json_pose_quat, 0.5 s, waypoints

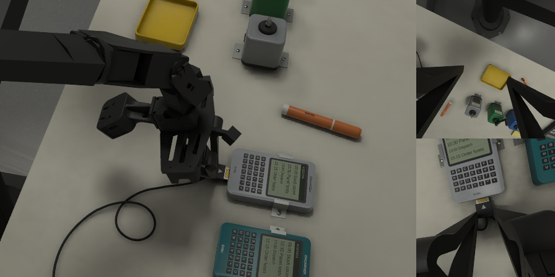R 502 -167 801, 34 -2 -94, -9 -100 -1, 23. L 344 56 973, -3 -2 -100, -4 100 -2, 66. Camera 458 -576 1448, 5 57 -82, 99 4 9
{"right": {"position": [0.502, -0.167, 0.801], "rotation": [0.004, 0.984, -0.043, 0.172], "gripper": 0.023}, "left": {"position": [0.344, 0.056, 0.973], "rotation": [0.013, 0.022, -1.000, 0.010], "gripper": 0.066}}

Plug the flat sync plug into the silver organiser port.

{"right": {"position": [0.503, -0.164, 0.800], "rotation": [0.001, 0.984, -0.038, 0.174], "gripper": 0.013}}
